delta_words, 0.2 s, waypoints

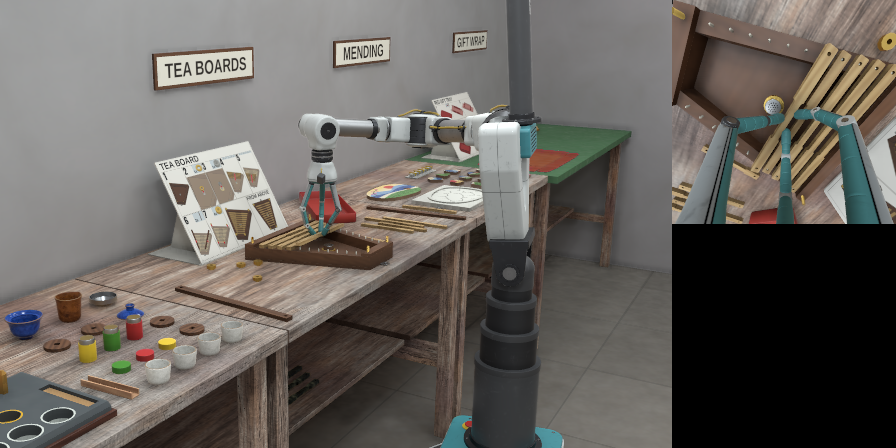R -36 624 2221, 0 100 0, -86 0 51, 20, tips 0 -5 199, 17 14 200, -17 14 200. Base. Camera 687, 0 26 97, 100 -1 0

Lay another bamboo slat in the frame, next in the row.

R down 4 near 1 close 15t500507497i500496499m499497500 B500500500
